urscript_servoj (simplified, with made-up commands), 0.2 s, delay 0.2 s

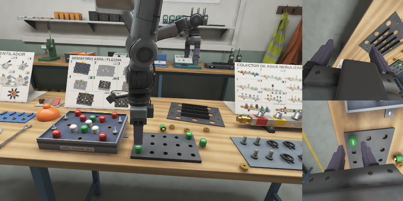R joints -9 93 -88 108 7 -14 104, 10 -528 76, 0 0 -100, 26 96 0, 41. L joints 24 -11 -39 89 16 -115 25, 461 -50 271, 0 0 -100, 0 -100 0, 94. Torso joints 689. Base. Camera -104 -979 399, 30 88 -38, 95 -30 4
right: servoj([-0.1488, 1.6310, -1.5320, 1.8788, 0.1153, -0.2453, 1.8115])
right: rq_move(143)
left: servoj([0.4137, -0.1948, -0.6800, 1.5475, 0.2775, -2.0033, 0.4420])
left: rq_move(0)
set_torso([0.689])
set_base([0.000, 0.000, 0.0000])

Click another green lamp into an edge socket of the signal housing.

right: servoj([-0.1474, 1.6090, -1.5288, 1.8574, 0.1109, -0.2472, 1.8105])
set_base([0.000, 0.000, -0.0001])
